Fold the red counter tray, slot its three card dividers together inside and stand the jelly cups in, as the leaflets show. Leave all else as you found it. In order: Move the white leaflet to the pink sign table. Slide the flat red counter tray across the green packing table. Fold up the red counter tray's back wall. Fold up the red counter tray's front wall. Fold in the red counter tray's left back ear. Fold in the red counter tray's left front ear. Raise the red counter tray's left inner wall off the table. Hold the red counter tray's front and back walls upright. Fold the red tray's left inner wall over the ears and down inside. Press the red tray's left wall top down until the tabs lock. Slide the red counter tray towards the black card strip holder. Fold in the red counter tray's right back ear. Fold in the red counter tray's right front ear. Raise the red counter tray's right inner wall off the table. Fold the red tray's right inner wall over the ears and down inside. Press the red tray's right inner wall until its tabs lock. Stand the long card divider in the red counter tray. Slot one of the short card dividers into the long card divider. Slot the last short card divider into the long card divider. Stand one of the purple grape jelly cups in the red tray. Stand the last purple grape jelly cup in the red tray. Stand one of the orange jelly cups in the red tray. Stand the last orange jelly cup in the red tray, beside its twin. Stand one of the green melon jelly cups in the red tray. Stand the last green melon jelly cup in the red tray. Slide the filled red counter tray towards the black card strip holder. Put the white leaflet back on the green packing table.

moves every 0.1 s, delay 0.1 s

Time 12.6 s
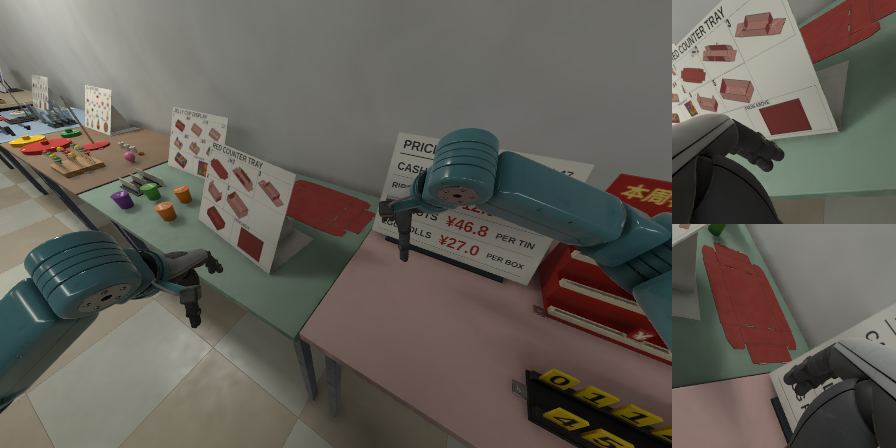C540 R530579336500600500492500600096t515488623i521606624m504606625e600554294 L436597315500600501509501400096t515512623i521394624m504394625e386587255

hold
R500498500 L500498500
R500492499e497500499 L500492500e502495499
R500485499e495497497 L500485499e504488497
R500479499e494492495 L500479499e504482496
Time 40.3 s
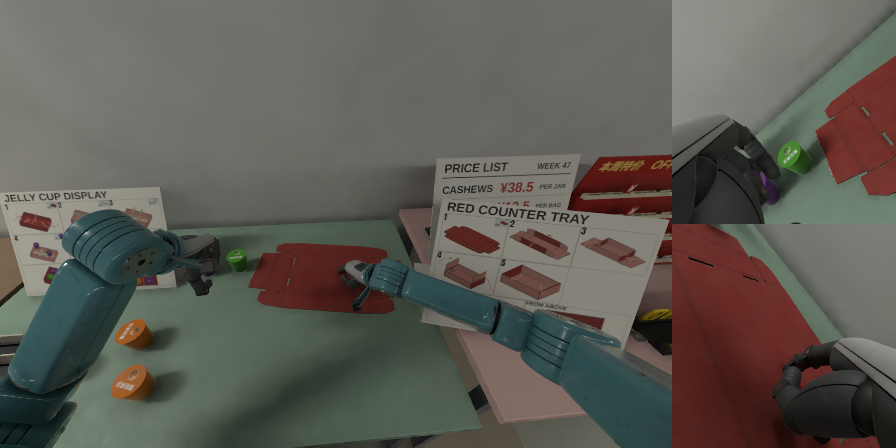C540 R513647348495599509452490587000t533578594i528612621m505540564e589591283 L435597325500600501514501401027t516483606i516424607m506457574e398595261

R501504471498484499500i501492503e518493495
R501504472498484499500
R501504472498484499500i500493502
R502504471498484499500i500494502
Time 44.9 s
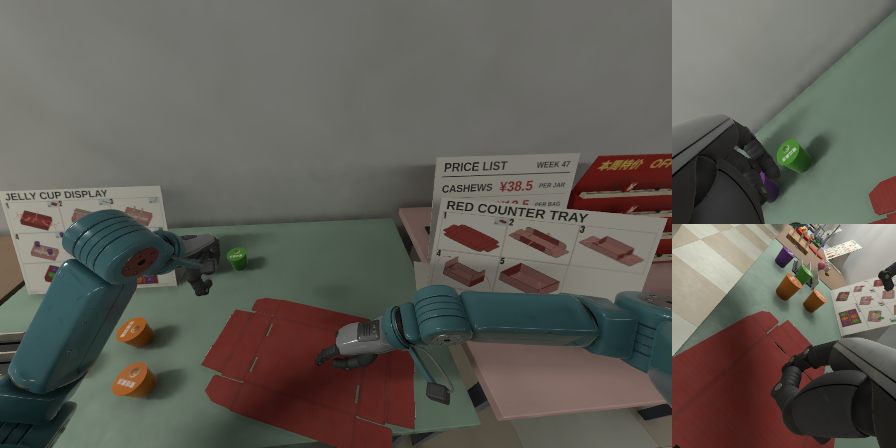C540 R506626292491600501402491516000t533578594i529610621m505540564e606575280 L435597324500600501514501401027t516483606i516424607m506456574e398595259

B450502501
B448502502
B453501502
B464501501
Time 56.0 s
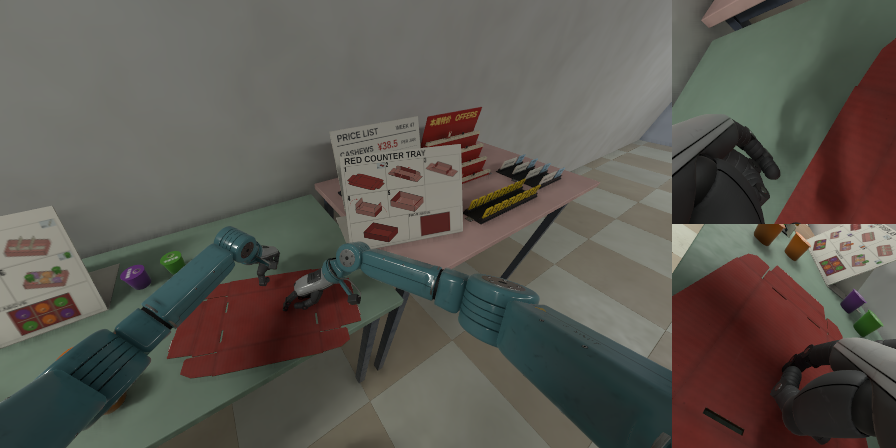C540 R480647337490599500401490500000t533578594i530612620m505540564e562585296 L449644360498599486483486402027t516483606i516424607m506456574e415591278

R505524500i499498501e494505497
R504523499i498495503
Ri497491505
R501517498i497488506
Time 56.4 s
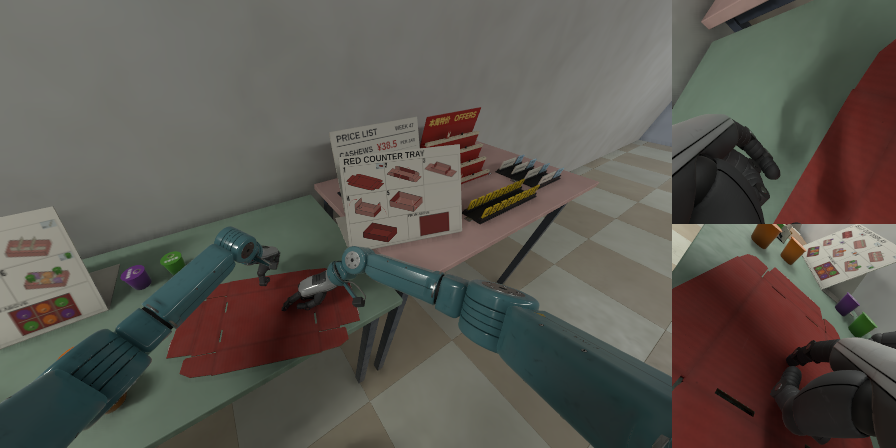C540 R481650337485599499401484500000t533578594i531621616m505540564e563587295 L449644360498599486483486402027t516483606i516424607m506456574e415591278

hold
Ri496486507
Ri496484507
Ri496483508 L498501502
Ri496483508 L498501503
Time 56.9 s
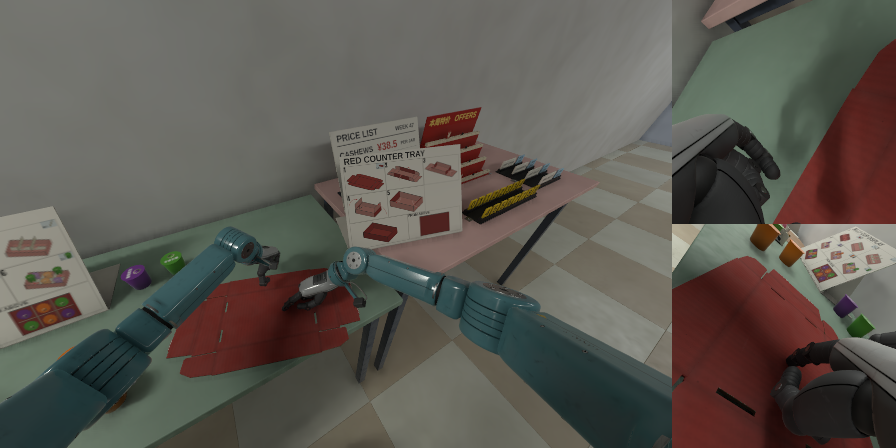C540 R481650337483599499401483500000t533578594i531619617m505540564e563587295 L449644360498599486483486402027t516483606i516424607m506456574e415591278

Ri496482508 L498501503
Ri496482507
Ri495480507
Ri495479507
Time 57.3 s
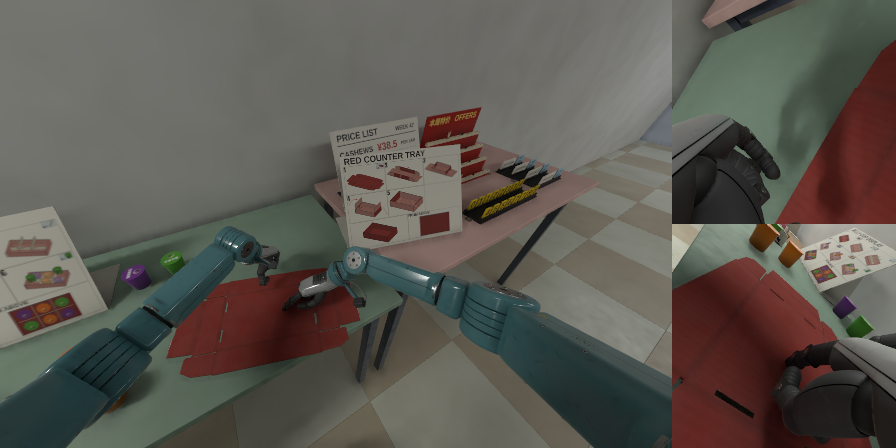C540 R481649337483599499401483499000t533578594i530617619m505540564e563587295 L449644360498599486483486402027t516483606i516424607m506456574e415591278

Ri495479507
R503520499i496479507 L499504500
R503522499i496478507 L498509499
R503523499501500490500i495477507 L498513497
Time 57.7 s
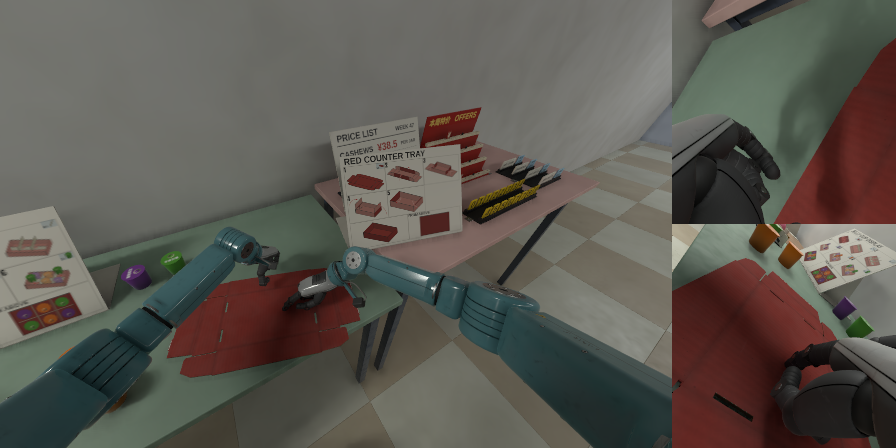C540 R480649337483598499402483499000t533578594i530616619m505540564e563587295 L449645360498599486483486402027t516483606i516424607m506456574e415591278

Ri495476507 L499512497500500500500
R503522500i495475507 L501509495
R503522501i495474507 L501505493
R503522503i495473507 L501502491
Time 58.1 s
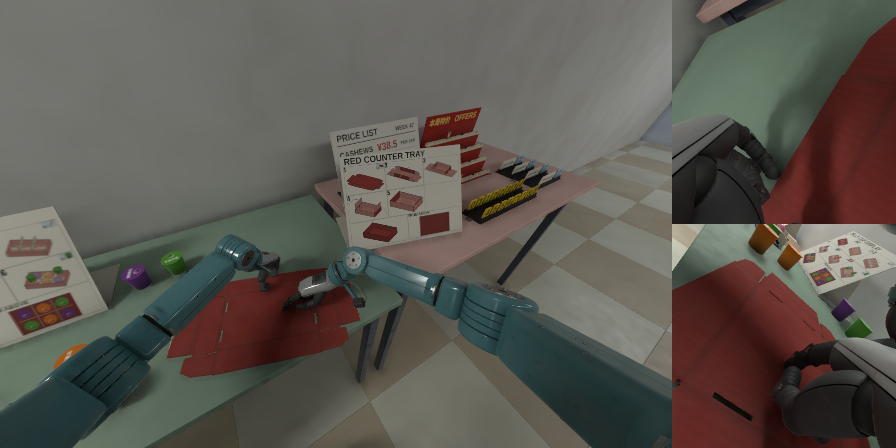C540 R480649338482598499402482499000t533578594i530615619m505540564e562587295 L449648358498599487483487402028t516483606i516422608m506456574e414594275

R504522504i494472507 L501502489
R504523504i493472506 L502503490
Ri492471506 Li501509499
Li502512498
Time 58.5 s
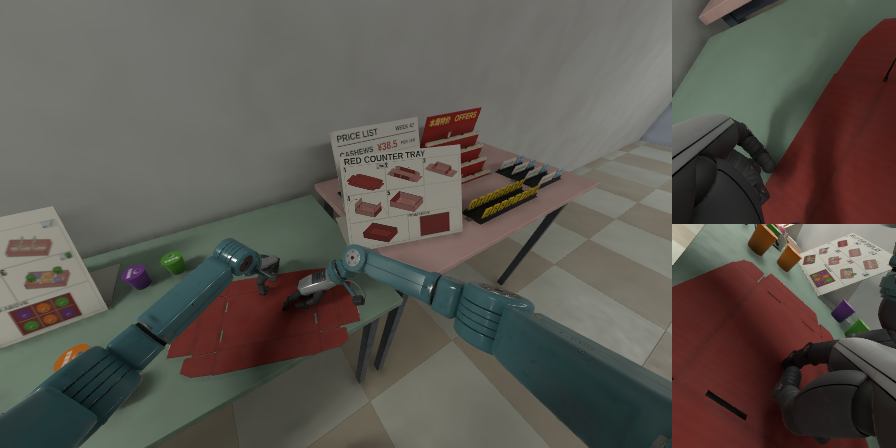C540 R479649338481598499402481498000t533578594i533613619m505540564e560587295 L449647355498599488484487402032t516483606i515414609m506456574e413595273

Ri491473506 L501505497i502515497
Ri490469507 Li503516497
Li503518496
Ri490468507 L502503495i503519495
R505523503i489468507 L502501494i503521495
Ri489470507 L502500494i504522494
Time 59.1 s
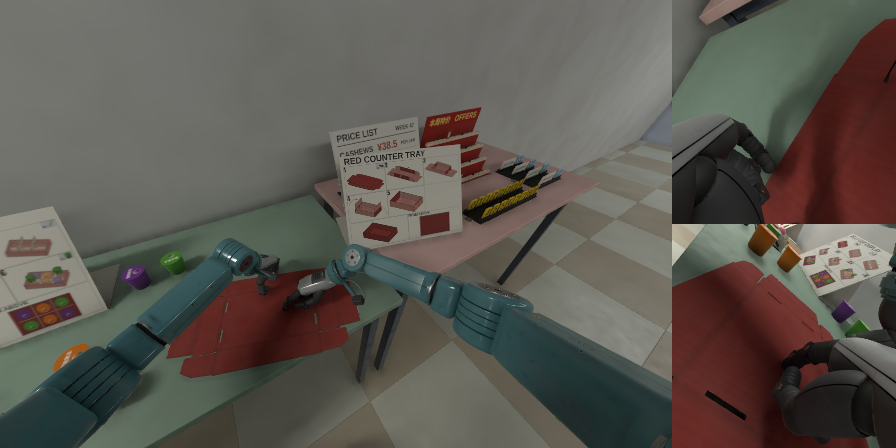C540 R479649338481598498402481498000t533578594i533613619m505540564e560587295 L449647355498599488484487402032t516483606i515415609m506456574e413595273

Ri489470507 L502499494i504523493
Ri489469507 L502498493i504525492
Ri488468507 L502497493i505526491
L502497492i505527490
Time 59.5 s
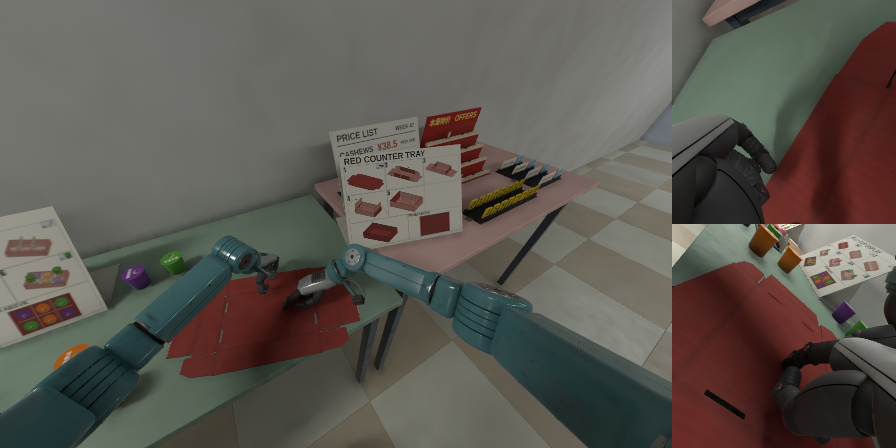C540 R479649338481598498402481497000t533578594i533613620m505540564e560587295 L449644355498599488485488402031t516483606i515416609m506456574e412594273

Ri488467507 L502498492i505527490
R506523503i487467507 L502499491i505527489
R506523502 L502500491i505526489
R507523501 L500506498
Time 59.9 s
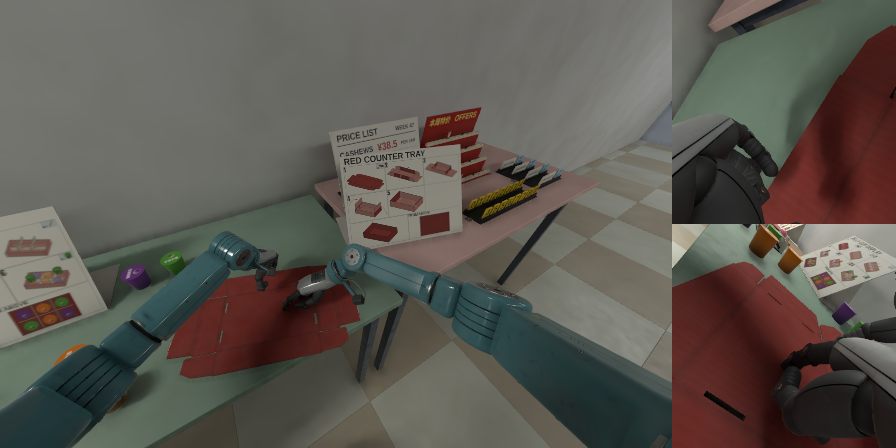C540 R479649338481598498402481497000t533578594i531612620m505540564e560587295 L450640355498599489485489402027t516483606i517425605m506456574e411594273

R507524500i488467506 L498513507i503517495
R507524499i489467506 L496512518i499495503
R507525500 L496515518i497485507
R507525501 L498512511i497484507
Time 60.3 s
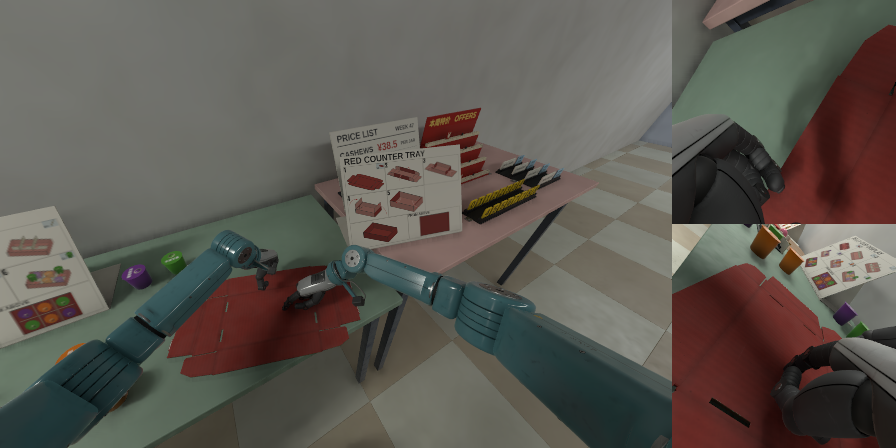C540 R479649337481598499402481497000t533578594i526611621m505540564e562587295 L449644358498599486483486402019t516483606i519440600m506456574e414593277

Ri493466505 Li497488505
Li498490504
hold
L499502502i500498501
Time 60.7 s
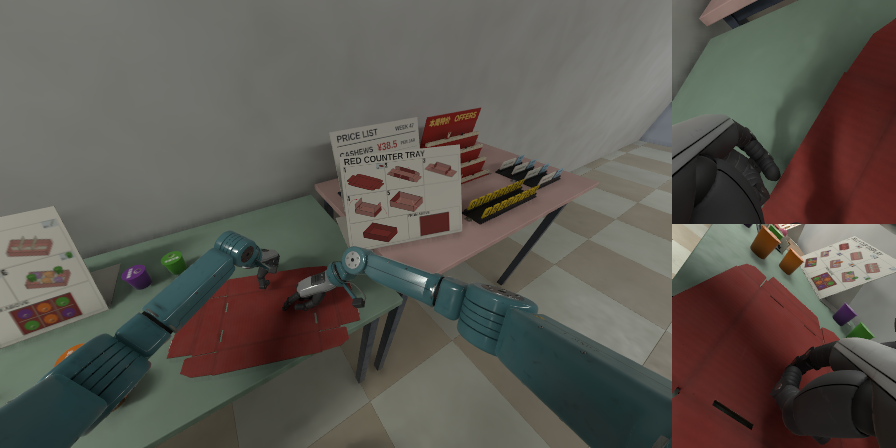C540 R479649337481598499402481497000t533578594i525611621m505540564e562587295 L449646359498599486483486402028t516483606i516423607m506456574e415593277

Ri494466505 Li500501500
hold
Ri495466505 L500503503
hold
Ri495466505 L500503503
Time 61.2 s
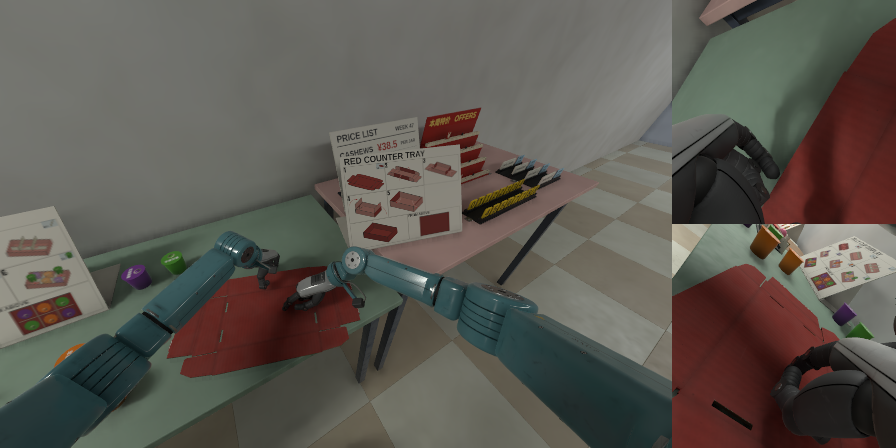C540 R479649337481598499402481497000t533578594i526611621m505540564e562587295 L449646359498599486483486402028t516483606i516423608m506456574e415593277

Ri495466505
R508525502i495466505
Ri496465505
L499504502
L499507500
L501508496
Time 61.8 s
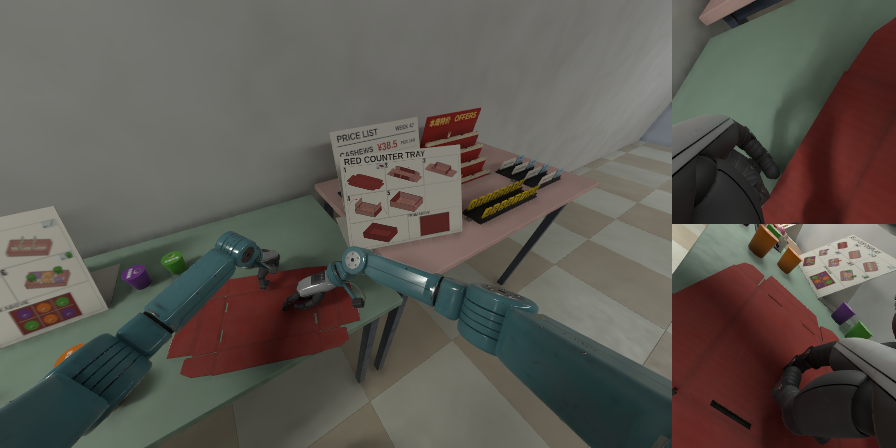C540 R479649337481598499402481498000t533578594i527611621m505540564e562587295 L449647359498599486483486402028t516483606i516423608m506456574e416593277

Ri495465505 L502505492
L501500491
L501493495
R508525502i495465505 L500487497
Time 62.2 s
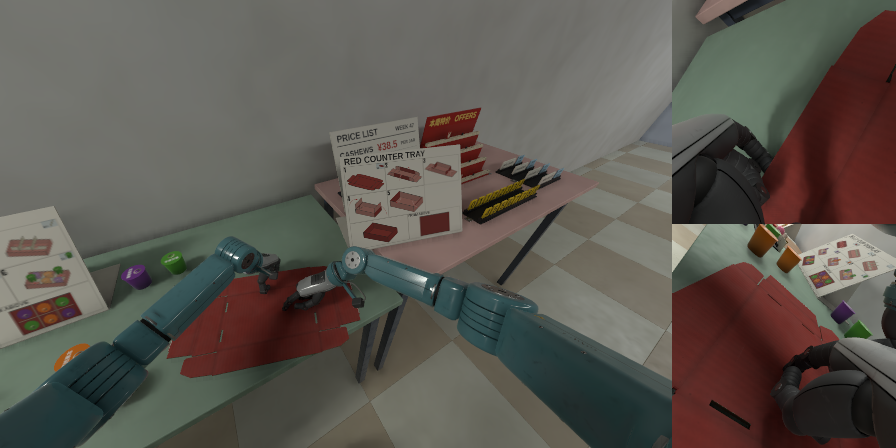C540 R479649337481598499402481499000t533578594i528611621m505540564e562587295 L450647356498599487483486402028t516483606i516423608m506456574e414594274

L501483495e490496499
Ri495465505 L501482490498500500500i500501499
R508525502 L501483487496500501500
L501486483495500501500i501504498
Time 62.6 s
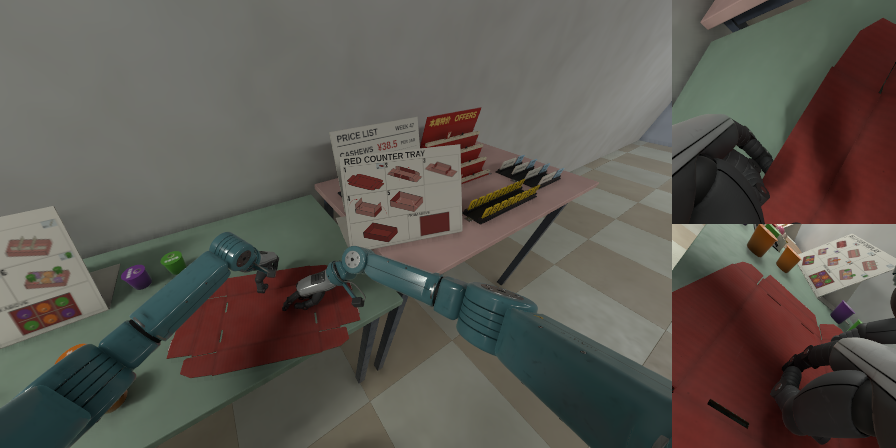C540 R479649337481598499402481499000t533578594i529611621m505540564e562587295 L450640352497599485484484403029t516483606i516420609m506456574e410593273

Ri494465505 L501490479496500500500
R508525501 L501497476497500500500i501507498
L500505474i501508497
Ri493465505 L500511476i501509497
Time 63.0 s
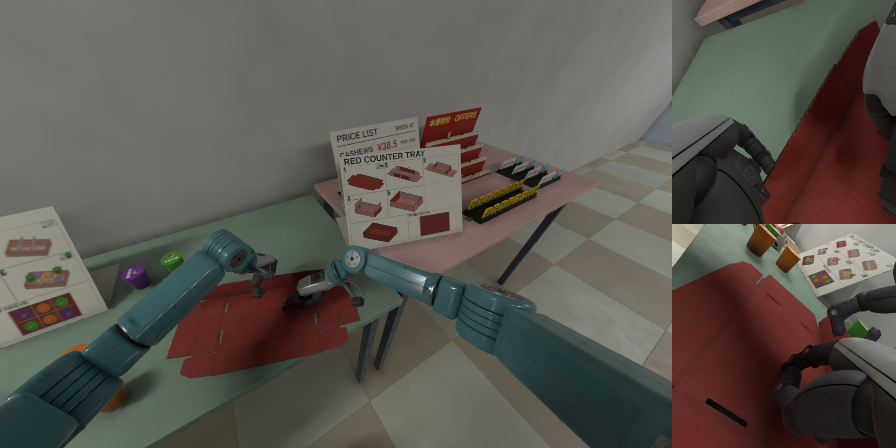C540 R479649338481598499402481499000t533578594i530610621m505540564e561587295 L451637343496598481484480403030t516483606i516419608m506456574e406595269

L500517480i501509498
L500518485
Ri492465505 L500516489i501507499
L500514492
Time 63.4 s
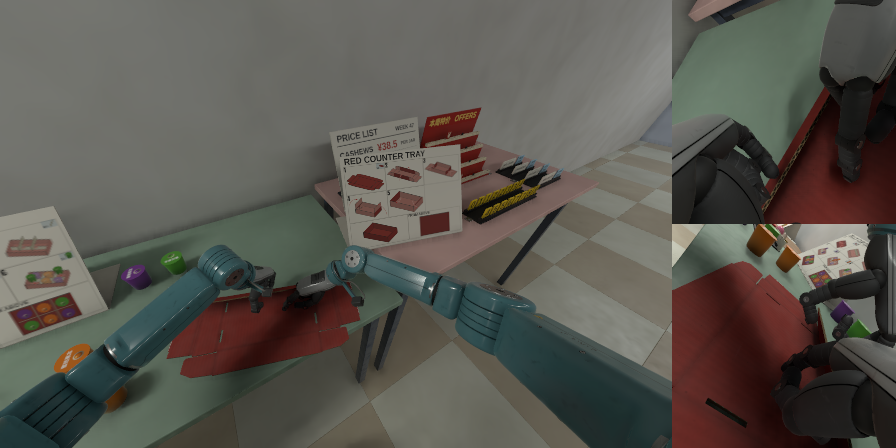C540 R479649338481598499402481499000t533578594i530610621m505540564e561587295 L451640336497598482484481403028t516483606i516423606m506456574e404597265

L500513493i501507500
L500508497i501507501
R509525500 L499499504i501508502
R509525499 L498492514
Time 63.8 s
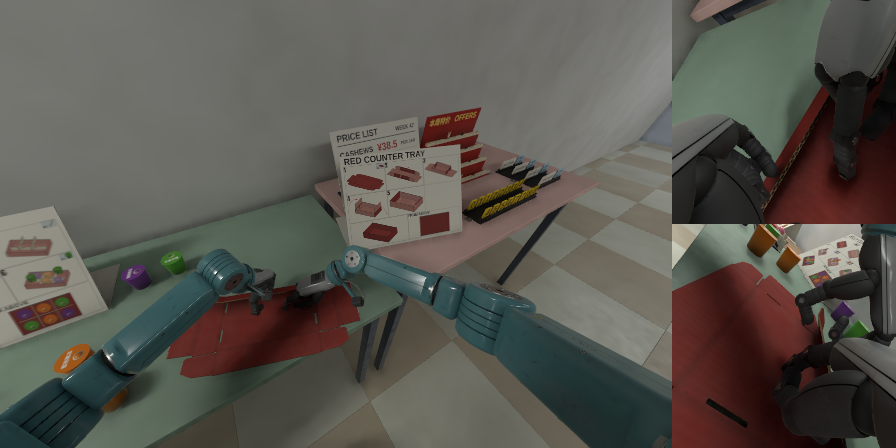C540 R479649337481598499402481498000t533578594i530610621m505540564e561587295 L451641336497598482484482403028t516483606i516423606m506456574e404597264

L498489524
L498492529i500503500
L498499529501500500500i500501500
L499494523i500499500
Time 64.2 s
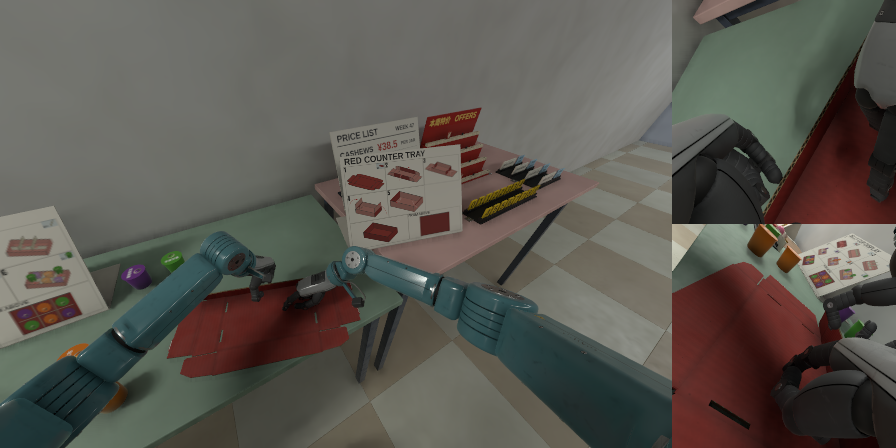C540 R479649337481598499402481499000t533578594i528611621m505540564e562587295 L450636345497598480484480403024t516483606i517429607m506456574e408593273

L499478512i499497500
L502472498502502499500i499496500
L506482483504504498500i499496500
L511497469507507497500
